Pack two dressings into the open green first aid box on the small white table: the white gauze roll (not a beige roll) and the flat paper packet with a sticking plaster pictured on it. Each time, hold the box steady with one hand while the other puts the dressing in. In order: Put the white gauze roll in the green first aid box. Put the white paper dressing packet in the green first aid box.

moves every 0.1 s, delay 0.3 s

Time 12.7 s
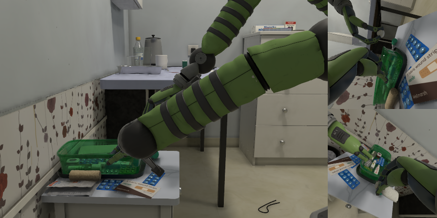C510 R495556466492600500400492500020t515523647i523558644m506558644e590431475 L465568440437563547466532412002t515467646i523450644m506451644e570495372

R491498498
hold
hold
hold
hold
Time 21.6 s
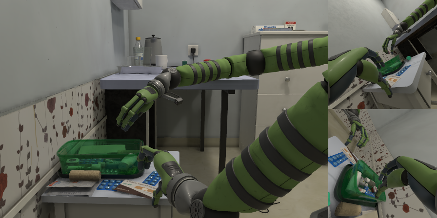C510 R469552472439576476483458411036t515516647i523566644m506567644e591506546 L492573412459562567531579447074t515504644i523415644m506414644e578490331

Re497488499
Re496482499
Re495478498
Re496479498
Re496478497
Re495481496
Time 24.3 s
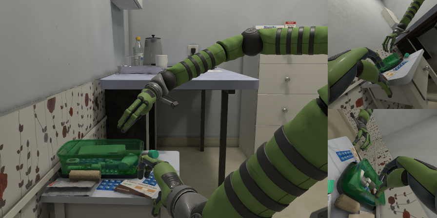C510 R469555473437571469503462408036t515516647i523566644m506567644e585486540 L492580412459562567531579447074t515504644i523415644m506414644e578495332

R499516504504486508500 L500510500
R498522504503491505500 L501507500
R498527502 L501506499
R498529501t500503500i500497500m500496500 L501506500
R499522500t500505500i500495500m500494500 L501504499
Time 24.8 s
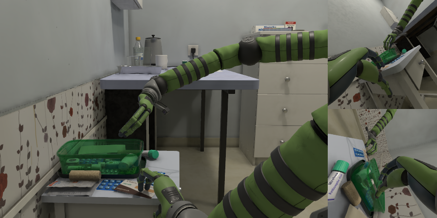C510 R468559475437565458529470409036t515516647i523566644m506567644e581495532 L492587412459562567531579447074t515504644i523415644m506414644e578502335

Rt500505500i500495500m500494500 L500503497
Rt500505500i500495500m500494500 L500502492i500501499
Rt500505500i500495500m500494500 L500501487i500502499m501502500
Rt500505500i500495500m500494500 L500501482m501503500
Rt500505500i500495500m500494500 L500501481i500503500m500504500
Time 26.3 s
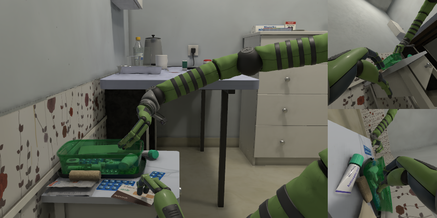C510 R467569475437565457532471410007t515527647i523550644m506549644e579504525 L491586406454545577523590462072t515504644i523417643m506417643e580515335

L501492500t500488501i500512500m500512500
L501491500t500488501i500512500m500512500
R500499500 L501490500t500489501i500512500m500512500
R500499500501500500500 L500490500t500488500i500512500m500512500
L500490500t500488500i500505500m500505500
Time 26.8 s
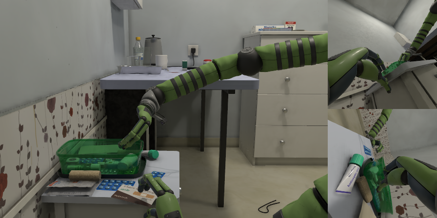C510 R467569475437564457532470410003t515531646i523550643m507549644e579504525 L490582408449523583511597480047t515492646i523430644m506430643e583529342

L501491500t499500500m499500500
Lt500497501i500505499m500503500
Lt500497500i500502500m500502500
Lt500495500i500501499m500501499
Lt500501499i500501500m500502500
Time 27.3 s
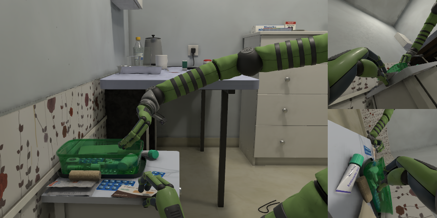C510 R467569475437565456532471410003t516531646i523550643m507549644e579505524 L490579408449523583511597481023t515479647i523441644m506441644e582525340

Lt500497499i500504500m500504500
Lt500496500
Lt500495499i500504500m500505500
Lt500495499i500504500m500504500
Lt500495499i500504500m500505500
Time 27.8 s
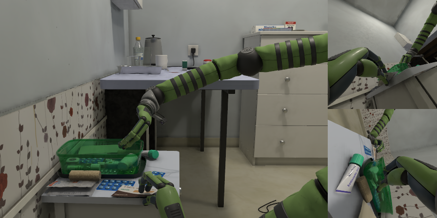C510 R467569475437565456532471410003t516531646i523550643m507549644e579505524 L490578408449522583511597481012t515474646i523447644m506446643e582525339

Lt500495499i500504500m500505500
Lt499495499i500505500m500505500
Lt499495499i500505500m500505500
Lt499500500i500506499m500506499
Li499502499m500504499
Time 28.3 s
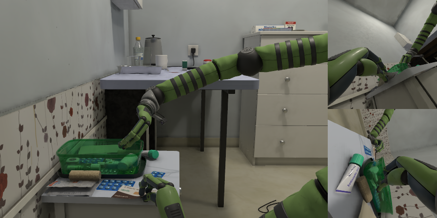C510 R467569475437565456532471410003t516531646i523550643m507549644e579505524 L490579408449522583511597481000t515466646i523451644m506452644e582525339

Rt499509499m499494498 Lt500494500i498505498m500503498
Lt501488499i498507496m499503497
Lt501484499i498509496m499504497
hold
Li497509496
hold
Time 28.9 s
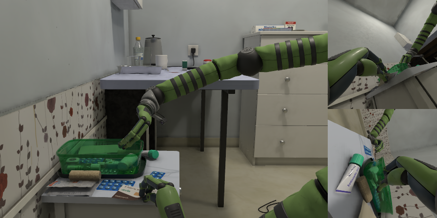C510 R467569475437565456532471410003t515531646i523550643m506548644e579505524 L490579408449522583511597481000t515466646i523454645m506454645e582525339

hold
L500484500499499500500e499486487
L500469500497498501500
L497453501492494502500
L496445504487491503500
L494441508483488504500
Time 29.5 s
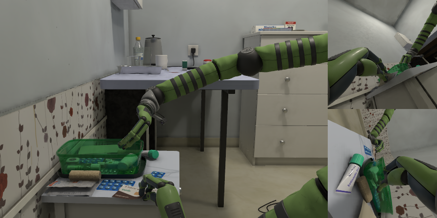C510 R467569475437565456532471410003t515531646i523550643m506548644e579505525 L490577408449523583511597480000t515465646i523453645m506454644e582524339

L493442511481487505500
Re500501498 L491447518481487505500e501439486
L487454525482488505500e500452497
L481466538484490504500
L476476549487492503500
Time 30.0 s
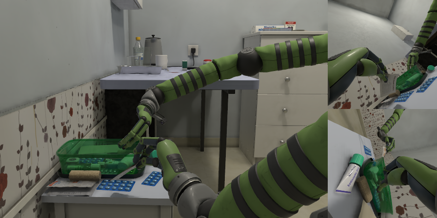C510 R467569475437565456532471410003t515531646i523550643m506548644e579505525 L486556410436535569511593464000t515465646i523453645m506454644e581498326

L472486558489493503500
L469492561491493502500
L469496563491493502500
L468497563491493502500
L469498564491493503500
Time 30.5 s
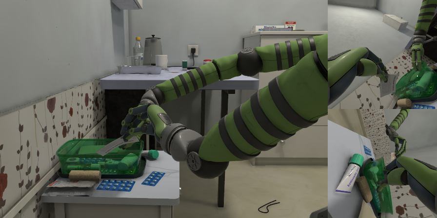C510 R467569475437565456532471410003t515531646i523550643m506548644e579505525 L477546426427543552512584447000t514465646i523453645m506454644e578485331

L470498561492494503500
L479499544494495502500
L488499524
L496499508
hold
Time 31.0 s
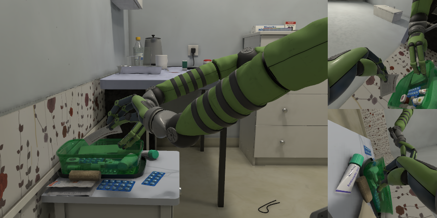C510 R467569475437565456532471410003t515531646i523550643m506548644e579505525 L464545450421547540515578439000t514465646i523453645m506454644e571489354

hold
hold
hold
L499522499500502500500
L498544499500503500500
L499555499500503500500
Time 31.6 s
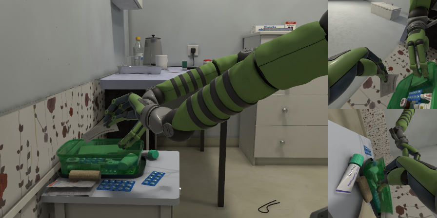C510 R467569475437564456532471410003t515531646i523550643m506548644e579505525 L462545454420547538516577438000t514465646i523453645m506454644e570490361

L500547500t501487498
L501529500t501492499i499505497m500501498
Lt501502500i500497498m500494499
Lt501508501i500491499m500490500
Ri499493498 L501500499t500510501i499491500m500491500
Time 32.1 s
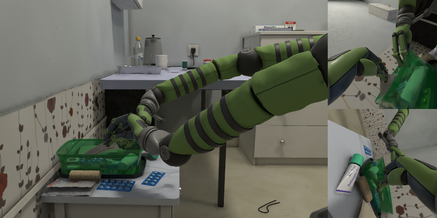C510 R467569475437565456532471410003t515531646i523550643m506548644e579505525 L461559454421547540514577437000t514465646i523453645m506454644e570500365

hold
Lt500503500i500498500m500499500
hold
hold
hold
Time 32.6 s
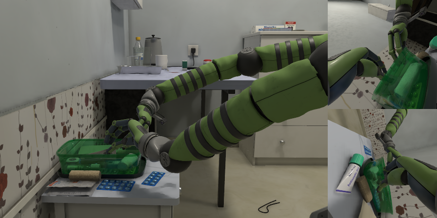C510 R467569475437564456532471410003t515531646i524550644m506548644e579505525 L461563454421547540514577437015t515474647i523444644m506443644e571503367

L506495495e500498490
L512491489e500492479
L517483483e500482469
L521475480t500503500i500497500m500497500e501475463
L525467475t500509500i500491500m500491500
L529463469t500512500i500489500m500488500
L533462462
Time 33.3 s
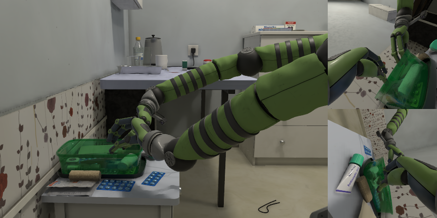C510 R467569475437564456532471410003t515531646i524550644m506548644e579505525 L465560451421547540514577437016t515475647i523444644m506444644e571501361

Rt500507500i499495498m500496498 L536463457i500496500
Rt500502500i499498499m500498499 L539465453
Rt500499500i500501500m500501500 L538468454500501500500
Rt500499500i500501500 L528477466
R501495500t500498500i500502500m500502500 L516487481
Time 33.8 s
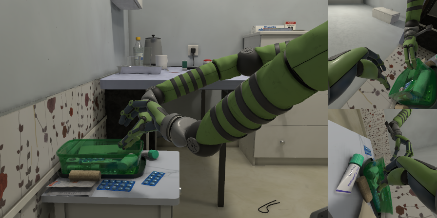C510 R467569475437564456532471410003t515531646i524550644m506549644e579505525 L475548439421547540514577437040t515487647i523432644m506431644e574485342

R505478501t500498500i500502500m500502500e503477514
R510458503t499494500i500506499m500507499 L502498498
R515442505t500488500i500510499m500512499
R519436507t500489500i500510500m500512499
R521435508t500494500
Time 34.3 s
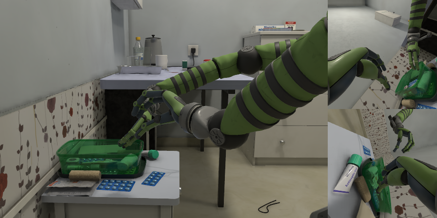C510 R467567475437565457532471410009t515528647i524553644m506551645e579503526 L485540427421547540514577437040t515487647i523432644m506431644e580474329

R521438508
R516455506
R509474502i499500500
hold
hold
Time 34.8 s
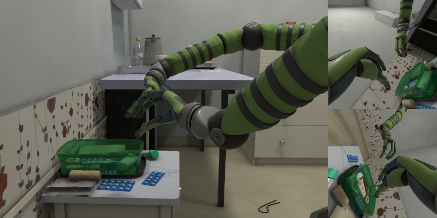C510 R474541478437565457532471410032t515517647i524564644m506565643e586481540 L485540427421547540513577437040t515487647i523432644m506431644e580474329

R501498500 L501499499
hold
hold
hold
L500499499
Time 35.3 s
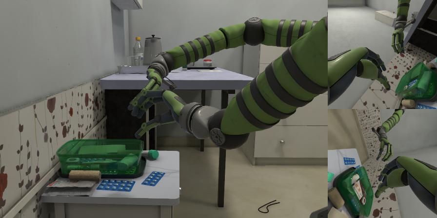C510 R476537479437565457532471410032t515517647i523564644m506565643e588476543 L485540427422547540513577437040t515487647i523432644m506431644e580474329

hold
hold
hold
hold
hold
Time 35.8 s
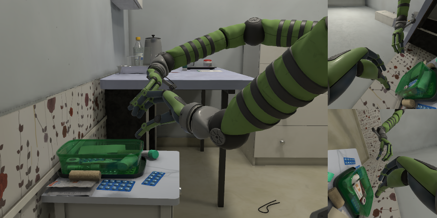C510 R476537479437565457532471410032t515517647i523564644m506565643e588476543 L485540426421547540513577437040t515487647i523432644m506431644e580474329

done
